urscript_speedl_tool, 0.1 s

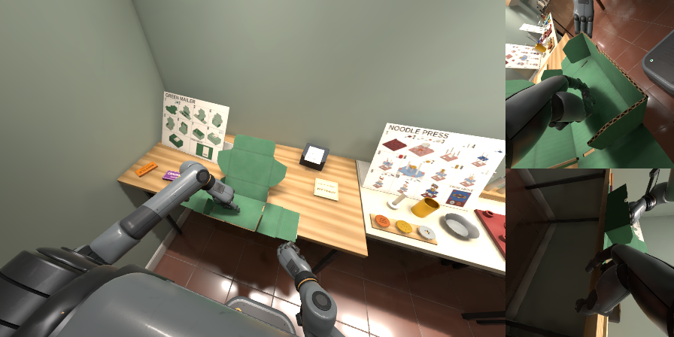R 151 669 203, 41 68 61, -77 -10 62, 34, tips 17 12 123, 27 81 125, 6 44 75, -13 40 66. L -117 635 386, 0 98 19, -96 -6 28, 0, tips 35 -78 94, 30 -110 120, 6 -40 65, -13 -38 60. Head 18 47. Camera 1454, 0 73 68, 100 0 0

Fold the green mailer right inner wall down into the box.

speedl(in_tool([0.000, 0.000, 0.000, 0.00, 0.00, 0.00]), a=5) # right
rq_move(171) # right
set_thumb([0.000, 0.000, 0.000]) # right
set_index([0.000, 0.000, 0.000]) # right
set_middle([0.000, 0.000, 0.000]) # right
set_ring([0.000, 0.000, 0.000]) # right
speedl(in_tool([0.000, 0.000, 0.000, 0.00, 0.00, 0.00]), a=5) # left
rq_move(255) # left
set_thumb([0.000, 0.000, 0.000]) # left
set_index([0.000, 0.000, 0.000]) # left
set_middle([0.000, 0.000, 0.000]) # left
set_ring([0.000, 0.000, 0.000]) # left
set_head([0.00, 0.00])
